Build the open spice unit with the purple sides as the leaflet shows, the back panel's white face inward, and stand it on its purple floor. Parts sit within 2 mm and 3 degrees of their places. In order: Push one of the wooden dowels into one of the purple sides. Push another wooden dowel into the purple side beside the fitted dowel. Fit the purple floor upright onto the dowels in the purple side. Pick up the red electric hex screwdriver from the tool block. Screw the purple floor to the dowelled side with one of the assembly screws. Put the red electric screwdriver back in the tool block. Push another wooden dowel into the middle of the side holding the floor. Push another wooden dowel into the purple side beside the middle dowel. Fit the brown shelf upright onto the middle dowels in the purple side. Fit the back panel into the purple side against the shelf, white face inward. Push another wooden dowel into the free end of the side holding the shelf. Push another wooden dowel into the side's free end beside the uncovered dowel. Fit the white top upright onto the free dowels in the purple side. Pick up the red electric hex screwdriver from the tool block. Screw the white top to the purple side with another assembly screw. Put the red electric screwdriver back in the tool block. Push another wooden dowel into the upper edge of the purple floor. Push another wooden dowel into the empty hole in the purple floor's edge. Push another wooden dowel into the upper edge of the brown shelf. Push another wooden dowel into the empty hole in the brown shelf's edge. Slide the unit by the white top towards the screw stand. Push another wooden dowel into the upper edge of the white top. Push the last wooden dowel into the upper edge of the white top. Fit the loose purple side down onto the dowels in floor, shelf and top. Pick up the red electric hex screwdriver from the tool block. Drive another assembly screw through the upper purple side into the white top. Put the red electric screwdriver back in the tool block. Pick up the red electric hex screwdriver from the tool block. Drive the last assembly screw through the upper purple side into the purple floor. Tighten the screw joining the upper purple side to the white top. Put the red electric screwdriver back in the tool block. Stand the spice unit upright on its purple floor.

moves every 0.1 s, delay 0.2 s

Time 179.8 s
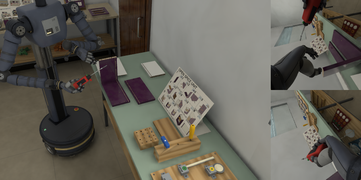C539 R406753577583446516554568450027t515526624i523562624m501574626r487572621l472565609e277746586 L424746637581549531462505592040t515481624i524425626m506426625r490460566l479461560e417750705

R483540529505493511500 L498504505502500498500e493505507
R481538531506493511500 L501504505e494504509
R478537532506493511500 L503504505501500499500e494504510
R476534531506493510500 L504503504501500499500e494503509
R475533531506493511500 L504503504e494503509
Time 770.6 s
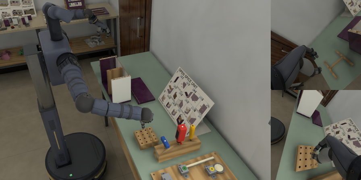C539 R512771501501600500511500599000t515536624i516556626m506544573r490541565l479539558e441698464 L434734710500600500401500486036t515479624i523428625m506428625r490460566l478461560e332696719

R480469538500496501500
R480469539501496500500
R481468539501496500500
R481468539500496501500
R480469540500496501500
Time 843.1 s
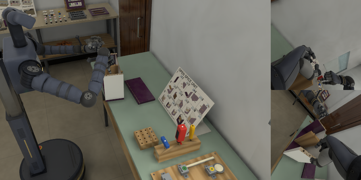C539 R456741597525597506480500598025t515519624i515575625m506544574r490541566l479539560e436723501 L428730661548467419415504448011t518471606i518434608m506457574r491460566l478460559e306752685

R500500501
hold
hold
hold
hold
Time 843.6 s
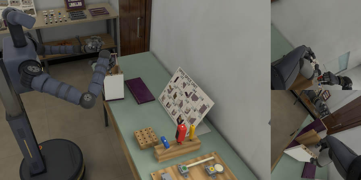C539 R457743597525597506479500598025t515519624i515575625m506544574r490541566l479539560e435725500 L428730661548467419415504448011t518471606i518434608m506457574r491460566l478460559e306752685

Rt500496501i501504501m500499505
Rt500487501i501514501m499502521
Rt500477500i504523500m498524542
Rt501474498i506525498m500555545
Rt501480498i506518498m501554529
Ri505509498m502540509
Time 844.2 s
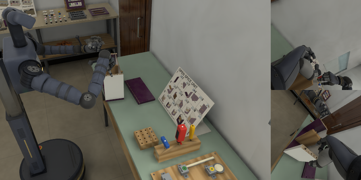C539 R457743597525597506479500598055t514503626i517593626m505554607r490541566l479539560e435725500 L428730661548467419415504448011t518471606i518434608m506457574r491460566l478460559e306752685

Rt500496499m501518500
hold
hold
Rt500509501i501496500m500496499
Rt500512502i501489501m500488500
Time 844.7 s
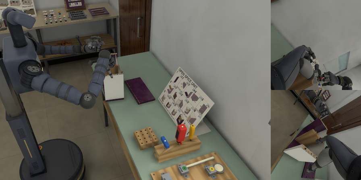C539 R457743597525597506479500598096t515488623i523604625m506606626r490541566l479539560e435725500 L428730661548467419415504448011t518471606i518434608m506457574r491460566l478460559e306752685

Rt500514501i500490500m500488500
Rt500512500m500487500
Rt500510500i500494499m500488500
Rt500512500i500490500m500488500
Rt500512500i500489500m500488500
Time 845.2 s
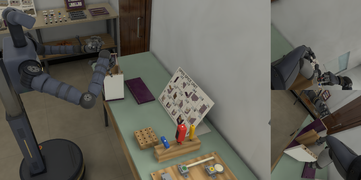C539 R457743597525597506479500598071t515505625i523592626m506591625r490541566l479539560e435725500 L428730661548467419415504448011t518471606i518434608m506457574r491460566l478460559e306752685

Ri500490500m500493500
Rt500502500i500496500m500495500
Rt500502500i500495500m500497500
Rt500510498i500494499m500494499r500500499l500500499
Rt500502500i500497500m500498500r500499500
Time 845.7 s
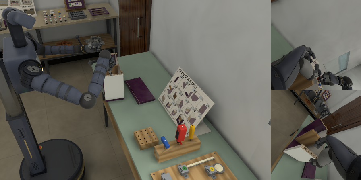C539 R457743597525597506479500598046t515517625i523579626m506578625r490541566l479539560e435725500 L428730661548467419415504448011t518471606i518434608m506457574r491460566l478460559e306752685

R500502500t501512498i500493499m500493499r500500499
R503510500t500496500i500501500m500502500r500500501l501500500
R505519501t500496500
R506523501t499493501m500504501
R506523502
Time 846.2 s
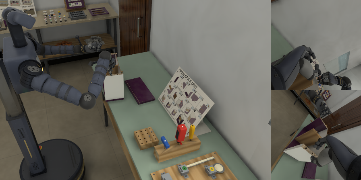C539 R458746597525597506479500598034t516524624i523573625m506573625r490540566l479539559e435726500 L428730661548467419415504448011t518471606i518434608m506457574r491460566l478460559e306752685

R506524502
R506522501
R503513500
R501504500
hold
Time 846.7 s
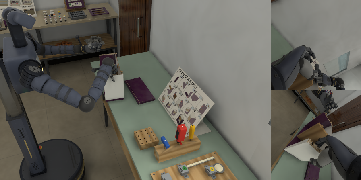C539 R461758598525597505479500598042t515518624i523575625m506576626r490541566l479539559e433731500 L428730661548467419415504448011t518471606i518434608m506457574r491460566l478460559e306752685

hold
Rt500505500i500496500m500495500
Rt500506500
Rt500506500i500496500m500494500
Rt500505500i500496500m500494500
Rt500504500i500496500m500494500
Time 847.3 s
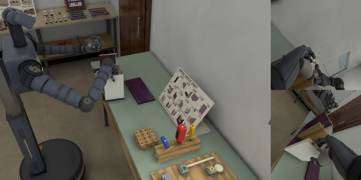C539 R461759598525597506479500598033t515523624i523571625m506571626r490541566l479539559e433732500 L428730661548467419415504448011t518471606i518434608m506457574r491460566l478460559e306752685

Rt500504500i500496500m500494500
Rt500504500i500496500m500494500
Rt500504500i500496500m500494500
Rt500504500i500496500m500494500
Rt500504500i500496500m500499499
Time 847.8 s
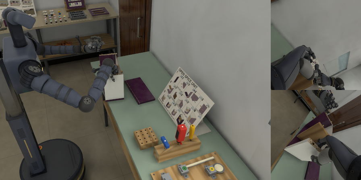C539 R461759598525597506479500598020t515529624i523566625m506562626r490541566l479539559e433732500 L428730661548467419415504448011t518471606i518434608m506457574r491460566l478460559e306752685

Rt500505500i500496500
Rt499500500i500495500m500500499
Rt500499500i500495500
Rt501511497i499495499m500494498r500500499
Rt503531487i497486494m499485493r500500497l500500498
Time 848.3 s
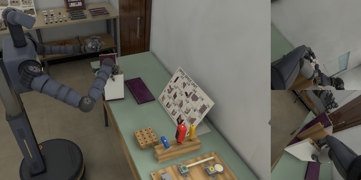C539 R461759598525597506479500598014t515532625i524561626m506562625r490541566l479539559e433732500 L428730661548467419415504448011t518471606i518434608m506457574r491460566l478460559e306752685

Rt506546473i496478488m499478487
Rt507548469i496475487m498477486r500500497l500500497
Rm499476486r500500497
Rl501501498
Rr500500497l501501498
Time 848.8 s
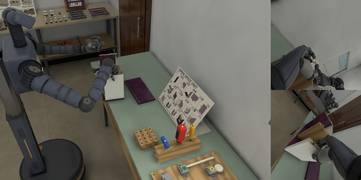C539 R461759598525597506479500598009t515535624i523559625m506560625r490540563l479539557e433732500 L428730661548467419415504448011t518471606i518434608m506457574r491460566l478460559e306752685

Rr500500497l500501498
hold
Rr500501497l500500498
hold
R499499500l500501498
Rr499501499
hold
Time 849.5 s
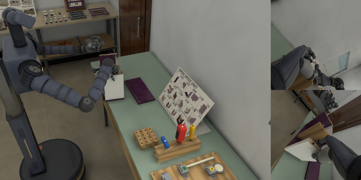C539 R461759598525597506479500598009t515535624i523559625m507560625r491541557l479540553e433732500 L428730661548467419415504448011t518471606i518434608m506457574r491460566l478460559e306752685

hold
R500499499r500501499l500500499
R501499496499499500500
R503499493
R506499490
R508499485500500500500
R509499482500499500500
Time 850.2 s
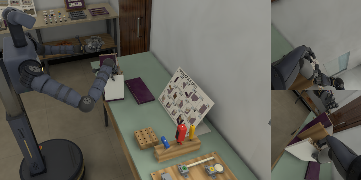C539 R462759597525597505478500597009t515536624i523560625m507560625r490543556l478542551e433731499 L428730661548467419415504448011t518471606i518434608m506457574r491460566l478460559e306752685

R511499479
R512499477500499500500
R513499476
R513499476500499500500
R513499476499499500500
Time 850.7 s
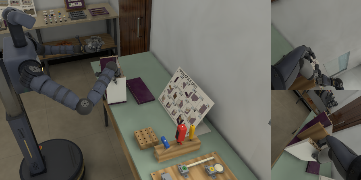C539 R467759587525597506476500597009t515536624i523560625m507560625r490543556l478542551e431731493 L428730661548467419415504448011t518471606i518434608m506457574r491460566l478460559e306752685

R513498476499499499500
R514498476500499499500
R513499476500499500500
R513498476500499500500
R513498476499499500500
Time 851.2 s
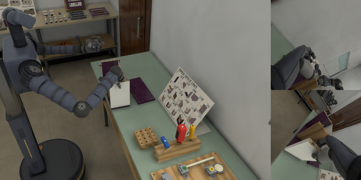C539 R474759575525597507473500596009t515536624i523560625m507560625r490543556l478542551e429729486 L428730661548467419415504448011t518471606i518434608m506457574r491460566l478460559e306752685

R513498476499499500500
R512498477500499500500t507546471m498475485e498492490
R512498477500499500500
R512498477500499499500
R512498477500499499500
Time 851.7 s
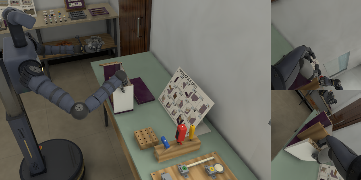C539 R480759564524597508471500596009t515536624i523560625m506560625r490543556l478542551e427727481 L429730661548467419415504448011t518471606i518434608m506457574r491460566l478460559e306752685

R512498477499499500500
R512498477499499500500
R512498478500499500500
R512498478500499500500
R512498477500499500500
